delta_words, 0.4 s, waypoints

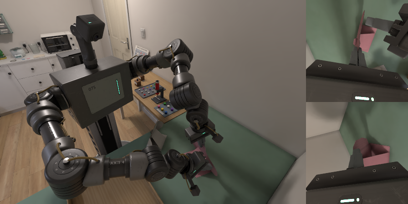R 221 567 300, 81 54 23, -52 84 -17, 0. L 205 518 379, 26 96 5, -91 27 -31, 1. Base. Camera 671, -1 60 80, 100 2 0

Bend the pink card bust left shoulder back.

R right 60 down 6 near 20 cw 1 L right 1 down 1 away 1 tipaway 0 close 1 B500500500
